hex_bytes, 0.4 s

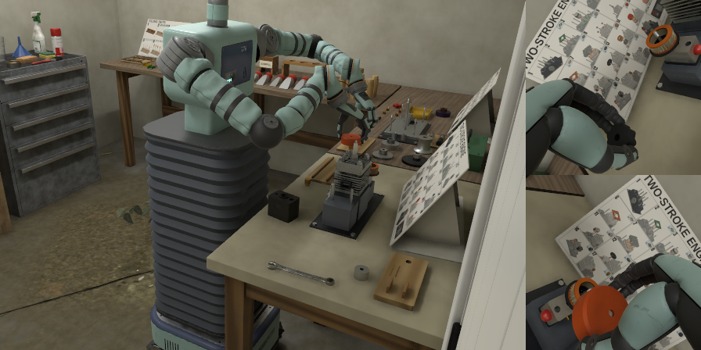R 287 479 1381, -1 100 0, 99 1 -13, 53, tips 13 6 104, 17 71 105, 3 72 105. L 365 503 1574, 0 100 -1, -61 0 79, 23, tips 13 -22 105, 18 -57 105, 3 -58 105. Base. Camera 694, 1 41 91, 100 -3 0

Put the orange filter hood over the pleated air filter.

846AD1A047FA80079C865800800800800800800800800800800800800800800800E57800800800800800800800800800800800800
